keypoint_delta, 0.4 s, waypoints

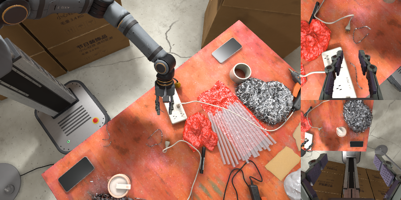R -184 444 -152, 0 100 0, -77 0 -63, 106. L 51 899 205, 2 81 -59, -100 0 -4, 39. Camera 1012, -1 96 27, 100 1 0

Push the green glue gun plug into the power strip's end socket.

R501500498500501501500501501 L529541403481507519480507503
